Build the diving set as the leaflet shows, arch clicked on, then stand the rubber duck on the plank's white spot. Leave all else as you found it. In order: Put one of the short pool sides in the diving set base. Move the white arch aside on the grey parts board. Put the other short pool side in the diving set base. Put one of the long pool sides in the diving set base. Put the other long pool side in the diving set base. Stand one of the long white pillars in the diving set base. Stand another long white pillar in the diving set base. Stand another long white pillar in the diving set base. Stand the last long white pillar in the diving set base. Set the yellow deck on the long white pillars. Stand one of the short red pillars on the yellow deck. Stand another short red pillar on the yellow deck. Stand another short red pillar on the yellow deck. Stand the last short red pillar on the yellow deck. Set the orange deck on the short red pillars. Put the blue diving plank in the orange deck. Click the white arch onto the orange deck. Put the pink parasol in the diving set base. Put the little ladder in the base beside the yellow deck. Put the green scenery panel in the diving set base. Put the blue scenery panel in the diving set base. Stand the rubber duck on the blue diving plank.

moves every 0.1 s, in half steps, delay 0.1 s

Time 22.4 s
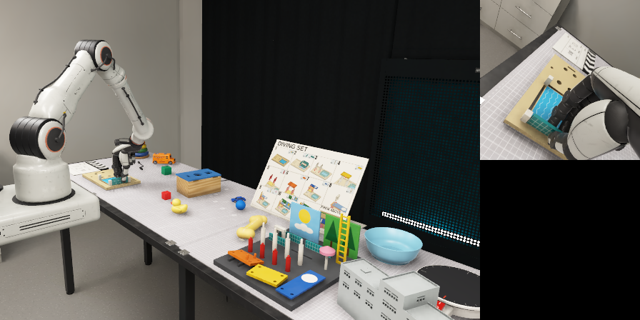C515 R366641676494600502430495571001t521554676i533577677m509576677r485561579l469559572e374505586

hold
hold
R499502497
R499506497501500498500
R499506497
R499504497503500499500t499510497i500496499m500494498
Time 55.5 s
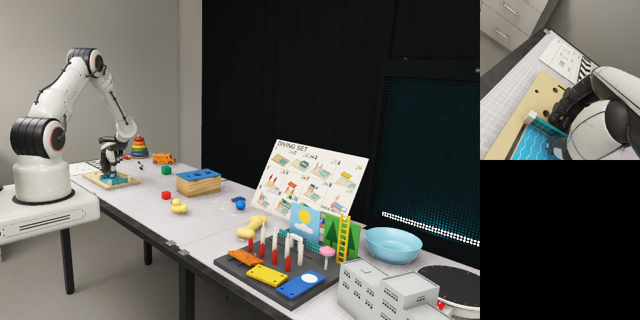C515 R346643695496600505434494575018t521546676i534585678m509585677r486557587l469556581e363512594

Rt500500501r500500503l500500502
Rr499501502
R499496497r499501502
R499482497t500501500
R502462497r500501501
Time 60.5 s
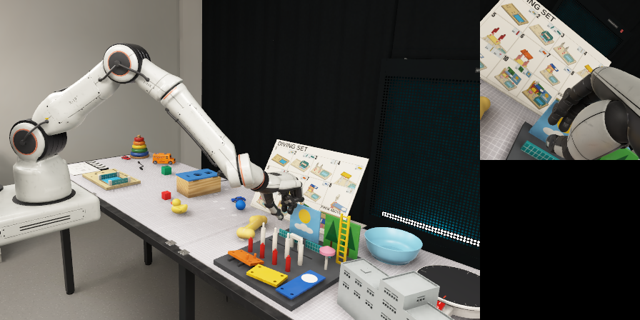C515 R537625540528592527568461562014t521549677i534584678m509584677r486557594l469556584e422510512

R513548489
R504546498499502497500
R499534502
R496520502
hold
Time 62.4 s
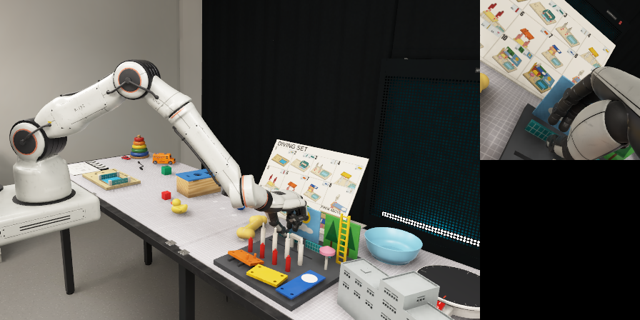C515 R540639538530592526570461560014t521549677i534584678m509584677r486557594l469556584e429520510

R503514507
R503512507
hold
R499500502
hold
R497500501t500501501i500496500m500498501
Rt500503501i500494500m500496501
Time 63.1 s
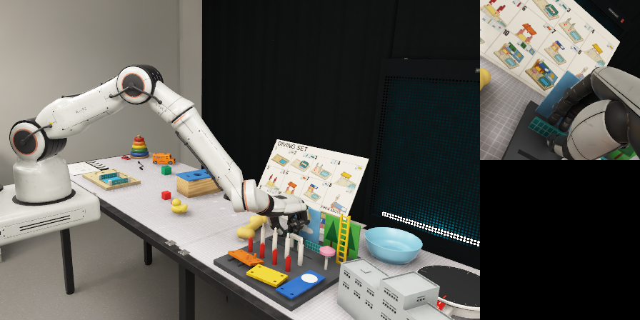C515 R541642539529592526570461560013t522550676i534584678m509584677r486557594l469556584e431523511

Rt500504500i500494499m500495500
Rt500505500i500493500m500494500
Rt499500500i500499500m500494500
Rt500503499i499498499m500498499r500500499l501500500
Rt501509497i498496498m499497497r500500496l501500498
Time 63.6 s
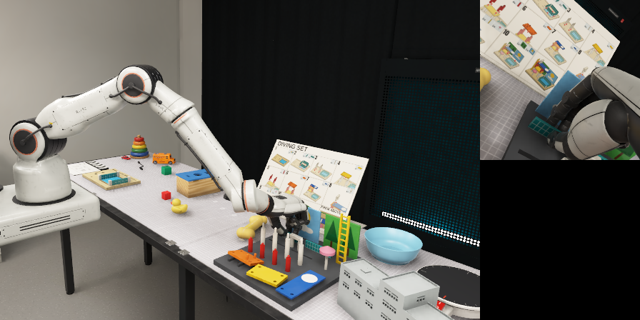C515 R541642539529592526570461560004t522553677i535578679m509579679r486557594l469556584e431523511

Rt501515495i498493497m499495496l501501496
R497496501t502515495m499494496r500500496
R500484500t502515495i498492497m500493497r500500496l501501496
R500472500r500500496l501501497
R497464501r500501496l501501497
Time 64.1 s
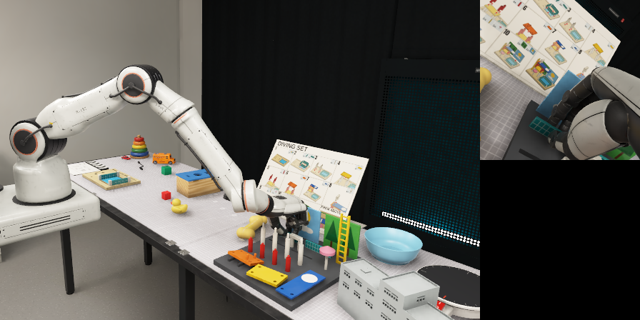C515 R541642539529592526570461560002t521555676i533577678m509579678r486557589l470557580e431522511

R497470501r500501496l500501497
R497482501
Rr499501496l500501497
hold
Rr500501497l500501497
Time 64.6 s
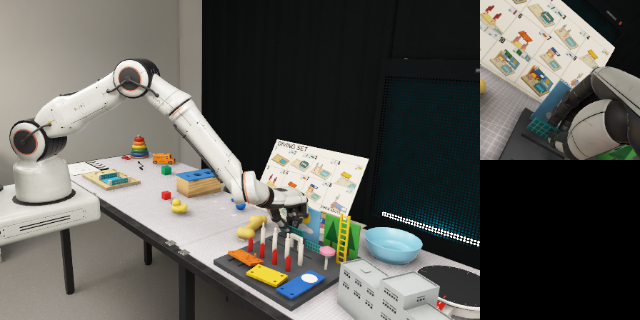C515 R541636539530592526570461560001t521555676i533577678m509578678r486558583l470558575e429519511

R498494499r500502498
R498480499
R497460501
R495430504i499494498r499502499
R489412510498500503500
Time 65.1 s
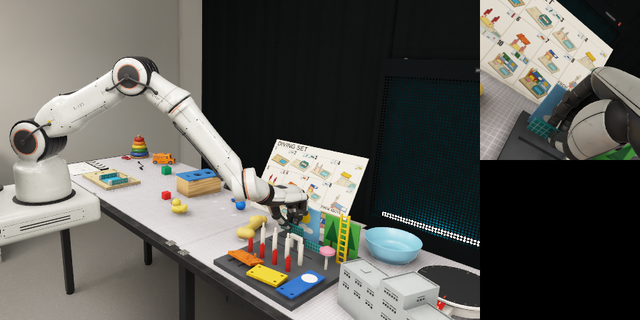C515 R541632539530592526570461560001t521555676i533577678m509578678r486560580l469560572e427517511

R474412529493500508500
R458422552489500510500
R443446571487500513500
R433468581485500517500
R430482586484500519500
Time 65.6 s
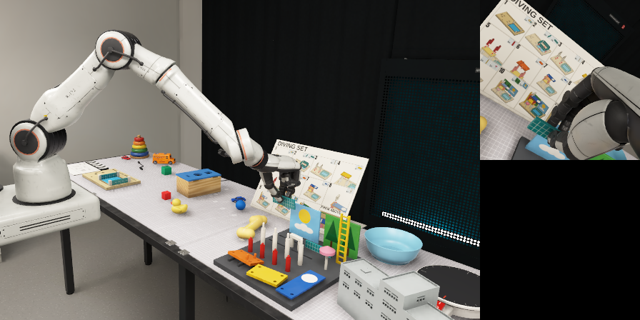C515 R533612549524595520572469562001t521555676i533577678m509578678r485561579l469560572e414500519

R430484586484500519500
R427486587484498519500
R426486584485498517500
R427488580488500516500
R425490579489500514500
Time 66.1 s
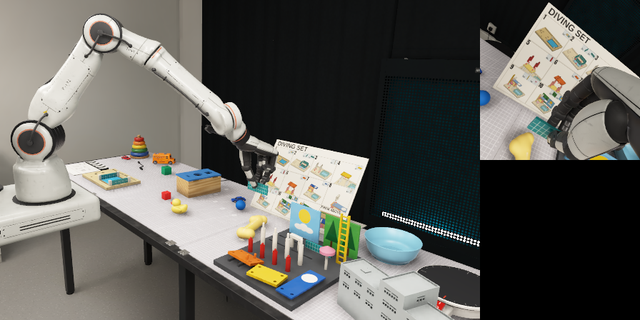C515 R513609572508599506576490565001t521555676i533577678m509578678r485561579l469560572e401490531

R422492579490500513500
R421492578490500513500
R420494576493500512500
R420496576494500510500
R419498573495500509500
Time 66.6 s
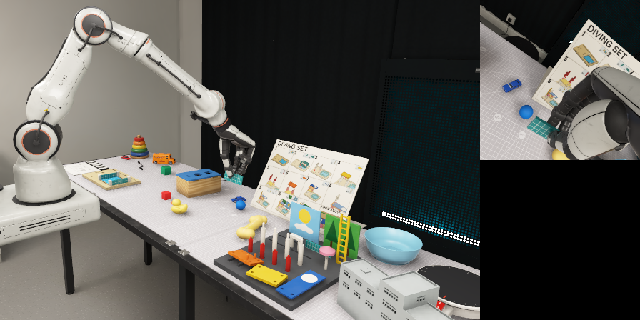C515 R492607593498600497576504564001t521555676i533577678m509578678r485561579l469560572e391485538

R420498571496500507500
R420498571496500507500
R418498570497500505500
R418500567499502506500
R417500569
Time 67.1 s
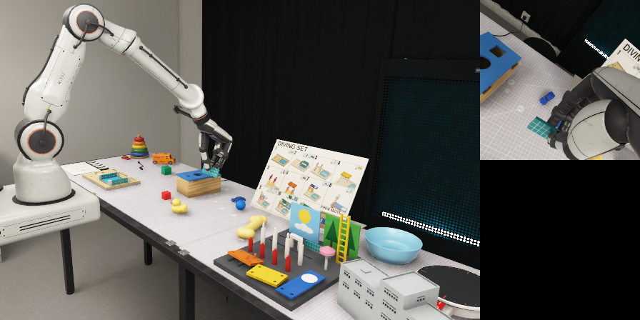C515 R470607614492599492576511564001t521555676i533577678m509578678r485561579l469560572e382483544

R418502567498500503500
R417502569498500503500
R417502569
R415504568
R412504566
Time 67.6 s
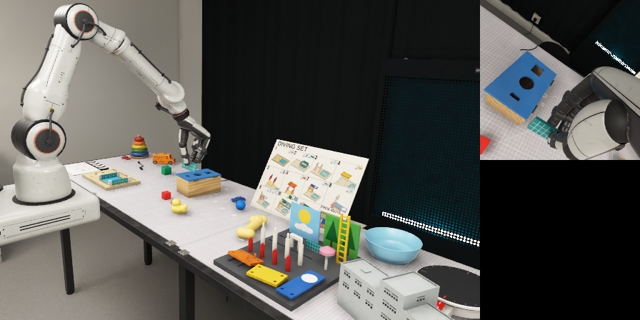C515 R447608633490599491576514563001t521555676i533577678m509578678r485561579l469560572e375482549

R413504564503500502500
R413506564504502500500
R414508563505502499500
R412508562505500499500
R413508560505500499500
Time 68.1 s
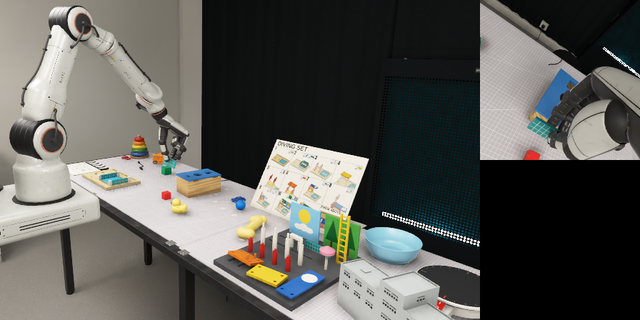C515 R423610652490599493577512563001t521555676i533577678m509578678r485561579l469560572e369483556

R410510560507500497500
R410512558509500493500
R411512556511500493500
R410512553511500493500
R405514553512500491500
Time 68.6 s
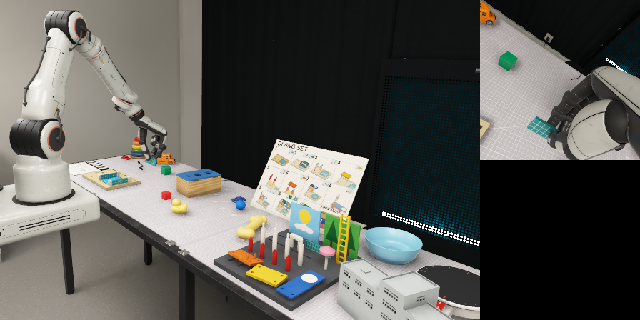C515 R399613669495600499577504563001t521555676i533577678m509578678r485561579l469560572e362485564

R406516551513500489500
R408518552513500489500
R406518551513500489500
R410520549512500491500
R422524542511500493500
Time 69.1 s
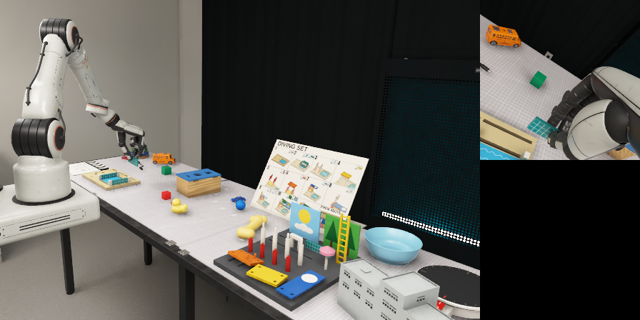C515 R374618685505599510577490563001t521555676i533577678m509578678r485561579l469560572e351491574

R448536529508500495500
R473544514505498496500
R492544502
R498534499t501514496
R501518498502500501500
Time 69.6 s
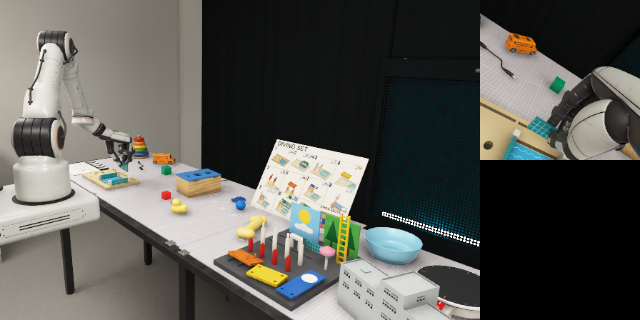C515 R362628692511598515576482562001t521555676i533577678m509578678r485561579l469560572e344500584

hold
hold
hold
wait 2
R503498495
hold
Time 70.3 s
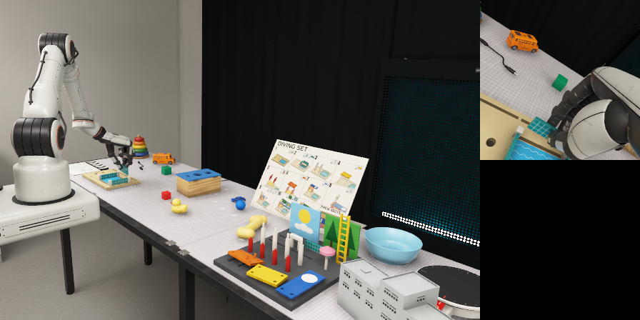C515 R362631692510598515576482562001t521555677i533577678m509578678r485561579l469560572e344501585

hold
R501496498
hold
R501498498
R498502499500494504500
R497504501498490508500
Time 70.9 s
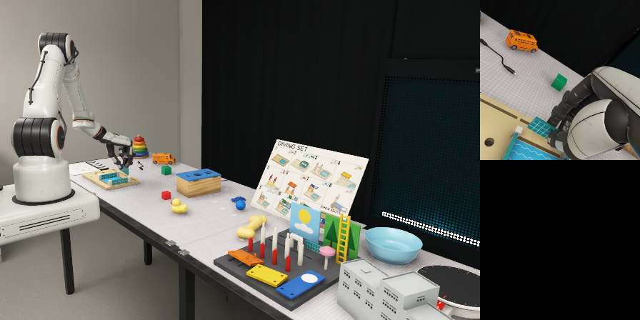C515 R362631692510598515576483563001t521555677i533577678m509578678r485561579l469560572e344501585

R500504500
R501506498
R500506496
R500504496500498500500
R499506497
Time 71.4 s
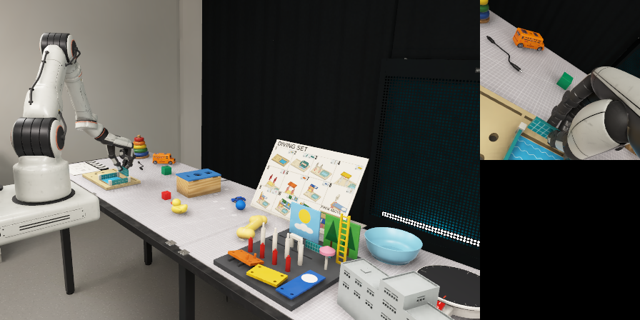C515 R362633692506599514574486566001t521555677i533577678m509578678r485561579l469560572e345501585

R498510499498500499500
R498514499498500496500
R498516499498500496500
R498514499
R500512500
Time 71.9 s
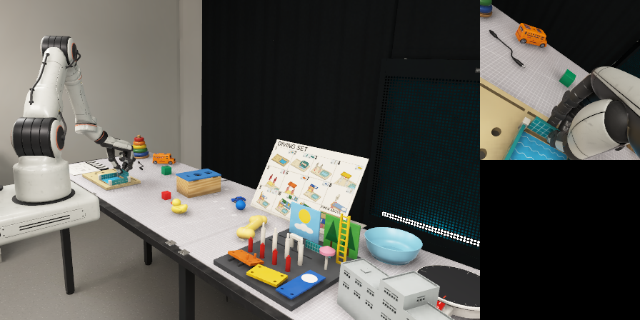C515 R361637692508599513573486567001t521555677i533577678m509578678r485561579l469560572e345503587

R501510498
R501506498
R500502496
R500502496
R501502498498500499500
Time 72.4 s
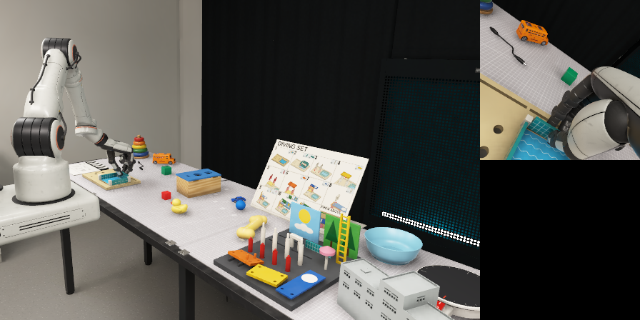C515 R361639692508599512573486567001t521555677i533577678m509578678r485561579l469560572e344504589

R500504500497500498500
Rt500515495m499495498
R499500497
hold
hold
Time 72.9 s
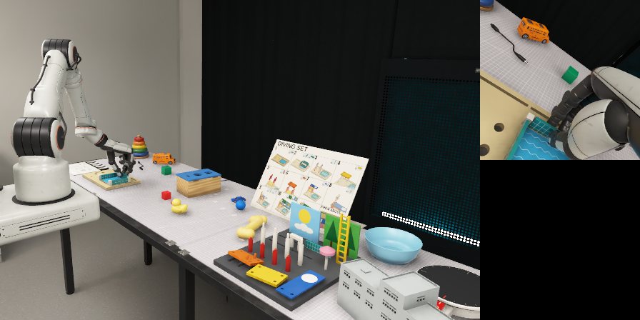C515 R361640692509599511573486567001t521555677i533577678m508578678r485561579l469560572e344505589

R501502498
R501506498498500499500
R498506499
R499506497t501511496i499495498m500496498
R499502497501500498500t500504499i500498500m500499500
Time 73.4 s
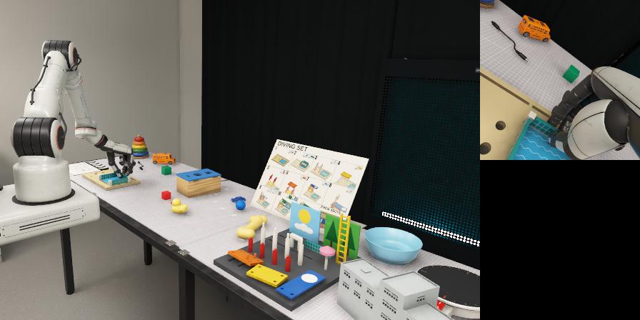C515 R361642692509599510573486567001t521555677i533577678m508578678r485561579l469560572e344506590

R501500498t500499500i500501500m500501500
Rt500499500i500501500m500501500
Rt500498500i500502500m500502500
Rt500498500i500503500m500503500
R499498497t500495500i500505500m500505500r500499502l500499502
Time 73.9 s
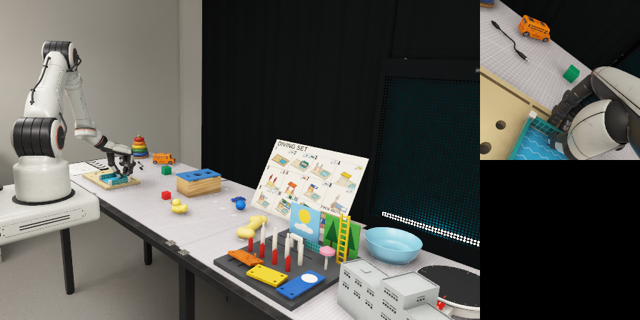C515 R361642692510599510573486567006t521553677i534579678m508580678r485561579l469560572e343507591

Rm500503500r500500505l500500504
Rt500495500r500497508l500498505
Rr500499504l501497508
Rt501497500r501496506
Rr501497505l501500504
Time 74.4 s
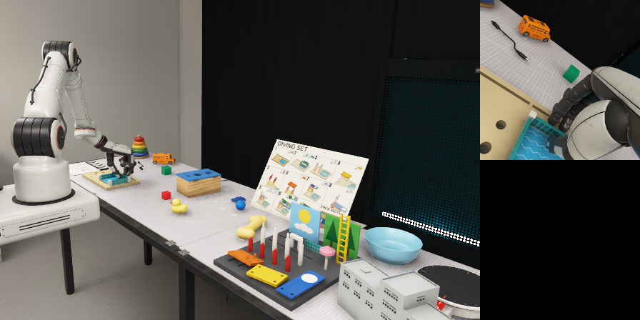C515 R361642692510599510573486567014t521548676i534584678m508584678r486559587l469556580e343507591

Rl501500502
Rr500500503l501500502
Rt500500501
R501496498r499501502l500499502
R501480498l500499501
R502460497
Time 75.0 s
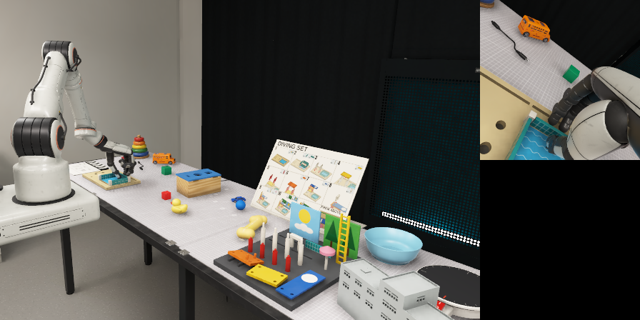C515 R361642692510599510573486567015t521547677i534584678m508584678r486556593l470556585e343507590

R507432492499500502500t500501500
R521416485496500502500
R549426469494500506500
R574448451492500509500
R590470442491500511500
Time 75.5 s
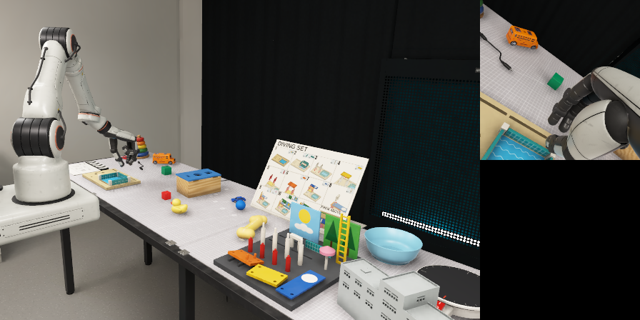C515 R369625687507599508573489567014t521548677i534584678m508584678r486557594l469555585e347496581

R594478440490500513500
R595484438490500513500
R595482438491502511500
R595484435491502511500
R591484438492500509500
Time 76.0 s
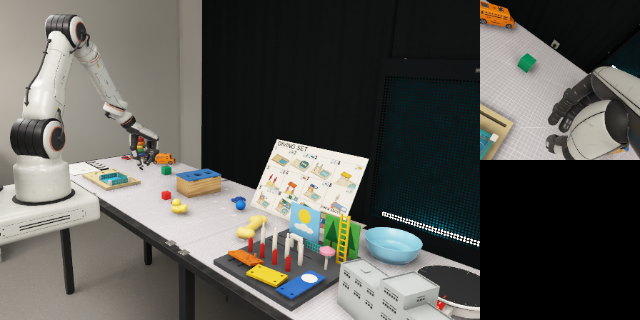C515 R393619671496600500574503567014t521548677i534584678m508584678r486557594l469555585e360488568

R593486434490500508500
R590486435491500507500
R590488431494502506500
R589490430495500504500
R589490430495500504500
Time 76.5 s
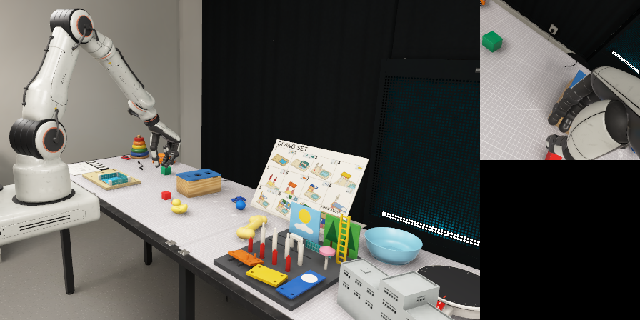C515 R418616653488599494574513566014t521548677i534584678m508584678r486557594l469555585e369484559

R589490430
R586492430497500501500
R585492428497500501500
R585494428
R583494428500500500500
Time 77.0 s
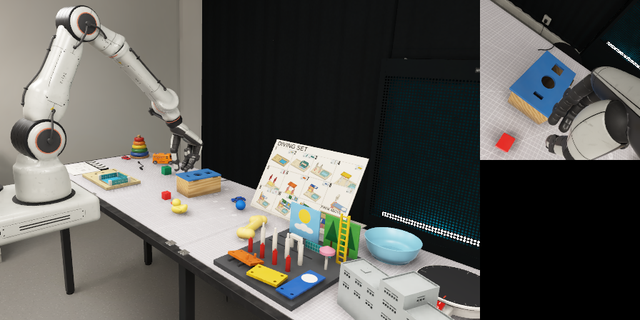C515 R442614634486599492574516566014t521548677i534584678m508584678r486557594l469555585e376483552

R585496425
R585496425499500497500
R582496425500500496500
R582498425
R582498425502500497500
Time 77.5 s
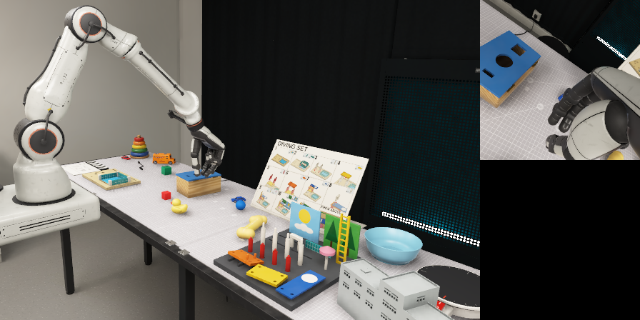C515 R465614614486599493574515566014t521548677i534584678m508584678r486557594l469555585e384484546

R582498425502500497500
R581498423501500494500
R579500422502502492500
R579500422504502493500
R578500423504500493500
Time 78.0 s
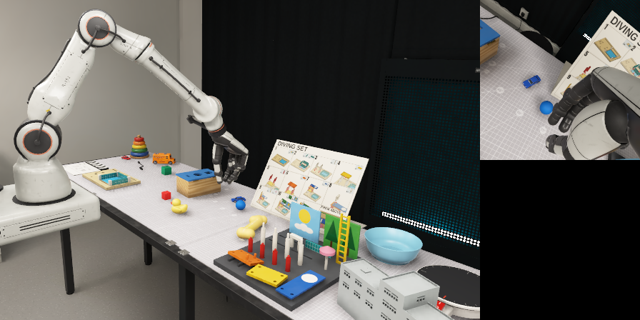C515 R488614593490599495575511566014t521548677i534584678m508584678r486557594l469555585e393487540

R577500422504500493500
R577502422505502491500
R575504421506502490500
R573504420506500490500
R573504420507500488500
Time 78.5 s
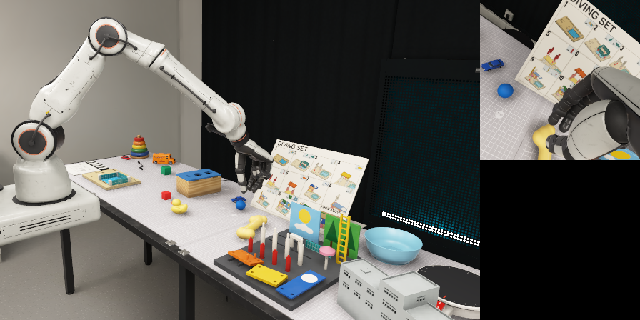C515 R510615572496600500575503566014t521548677i534584678m508584678r486557594l469555585e405492533

R575506417508502486500
R573506418510502487500
R568508417511502486500
R570510414513502482500
R568512413513502482500
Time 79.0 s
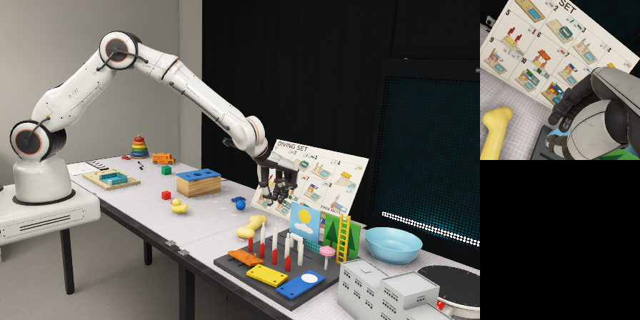C515 R531618550507599509575489565014t521548677i534584678m508584678r486557594l469555585e416501523

R568512413513502482500
R565512415514502480500
R565514415514502480500
R564516417514502480500
R551526435512502484500
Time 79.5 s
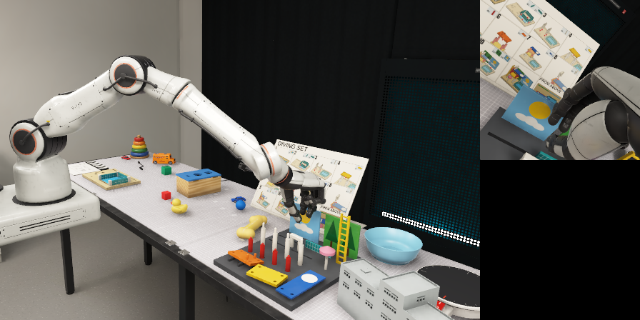C515 R550622526522595521572469562014t521548677i534584678m508584678r486557594l469555585e427517509

R537536450507502488500
R520546475504500493500
R508552491503500495500
R500550500
R497536501
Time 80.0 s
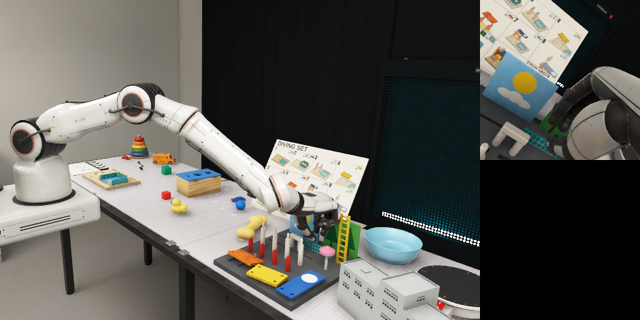C515 R558633517529592526569461560014t521548677i534584678m508584678r486557594l469555585e434534501

R497516501498502499500
hold
hold
R497498501
hold
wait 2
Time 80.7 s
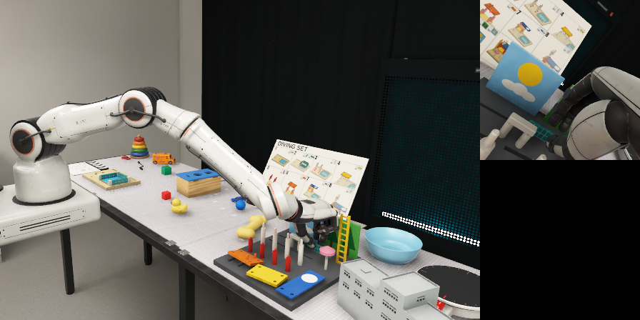C515 R558637517530592526570461560014t521548677i534584678m508584678r486557594l469555585e435537501

hold
R496496502
R495496501
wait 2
R497498501
hold
R499500502
R502506504
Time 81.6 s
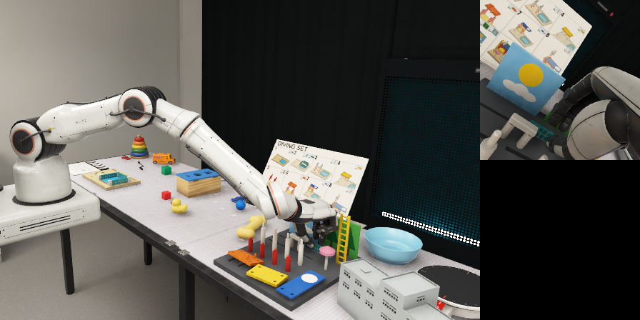C515 R558637517530592526570461560014t521548677i534584678m508584678r486557594l469555585e435536501

R506512506
R506514506
R506514506
R503514507
R502510504
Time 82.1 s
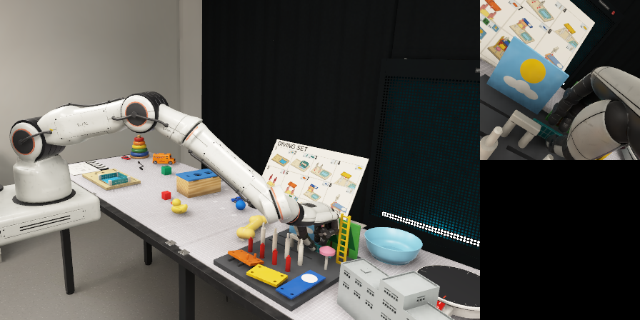C515 R560641519529592526570461560014t521548677i534584678m508584678r486557594l469555585e436540501

hold
hold
Rt500503500i500496500m500497500
Rt500505500i500494500m500495500
Rt500505500i500494500m500495500
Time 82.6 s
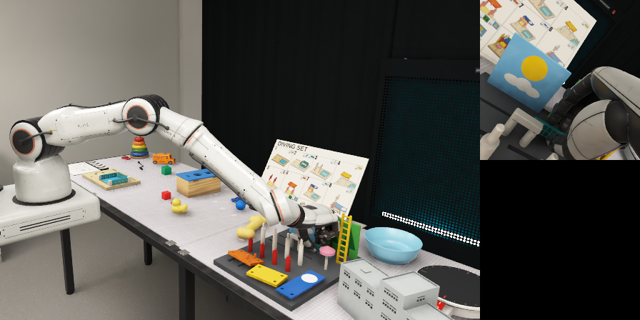C515 R560642519530592526570461560010t522551677i534582678m508582678r486557594l469555585e436542502

Rt500505500i500494500m500495500
Rt500501499i500498499m500499499
Rt500507498i499496498m500497498r500501498l501500498
Rt501513495i498494497m500495496r500500496l501501496
Rt501516495i498493498m500493497r500500496
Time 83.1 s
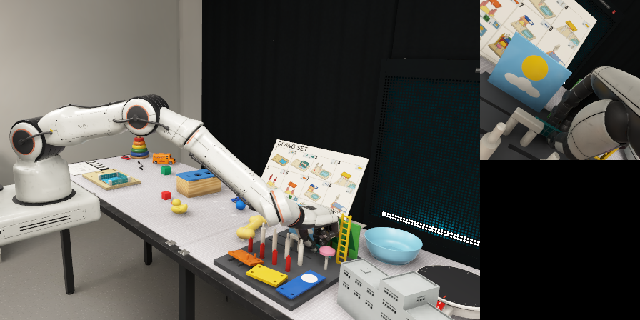C515 R560642519530592526570461560003t522554677i534578678m509579678r486557593l470555584e436542502

R497496501i498493497r500500496l501501496
R497484501r500500496l501501496
R499472502r500501496
R499464502t502514495r500501496l500501497
R499468502i499493498r500501496l500501497
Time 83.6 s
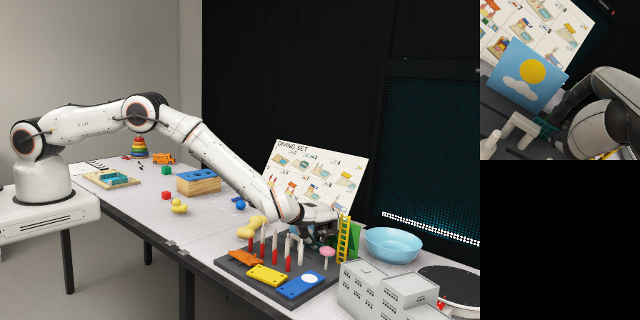C515 R560639519530592526570461560001t521555676i533577678m509578678r486557586l470557578e436540502

R498482499
Rr500501497l500501497
hold
R497496501r499502498l500501498
R497492501
R497478501
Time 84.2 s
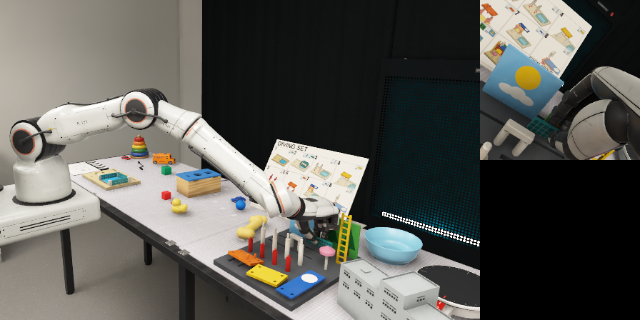C515 R560636519530592526570461560001t522555676i534577678m509578678r486559581l469559573e435538502

R497460501r500502498
R495434501
R490414506499500502500
R472406520495500504500
R452414537492500509500
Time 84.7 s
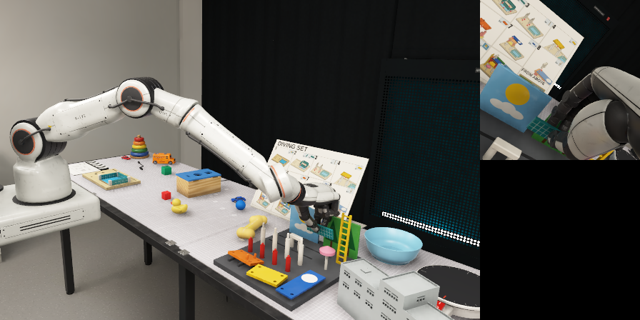C515 R559623520530592525570461560001t522555676i534577678m509578677r486561579l469559572e432529503

R431434552492498514500
R420458559490498517500
R417470565487500518500
R417470565487500518500
R413472567489498519500
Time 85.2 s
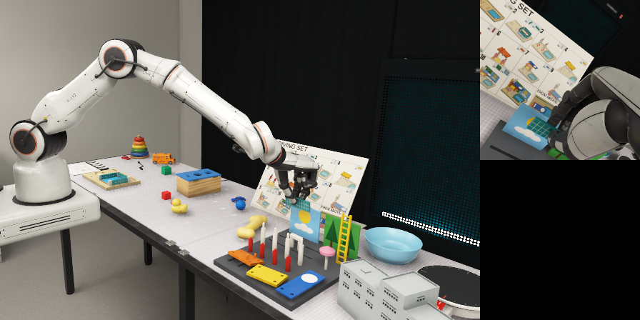C515 R542608533520596517574474562001t522555676i534577678m509578677r486561579l469559572e418505513

R413474564489498519500
R412476566489498519500
R411476568490498517500
R412480566489498514500
R413484564489498514500
